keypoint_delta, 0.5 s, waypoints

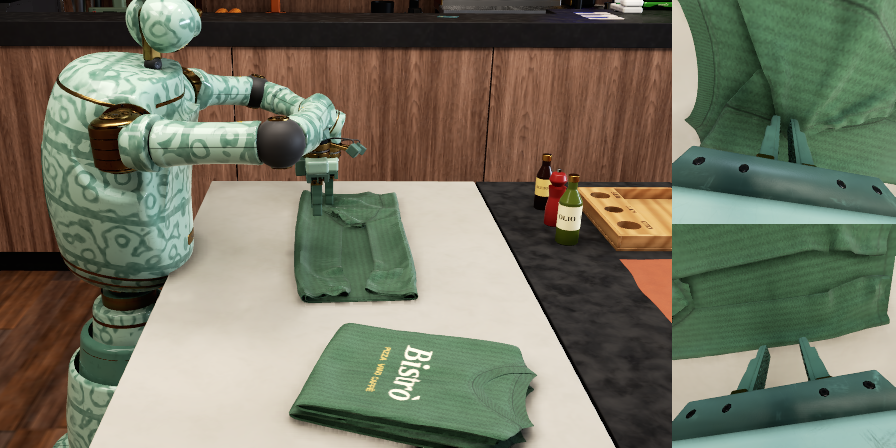R -41 600 1655, 1 100 1, 9 1 -100, 41. L -16 697 1983, 0 100 1, 0 1 -100, 12. Base. Camera 728, 0 36 93, 100 0 0

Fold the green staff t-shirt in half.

R488500540504500500507500500 L503484525492499492492499507 B500500500
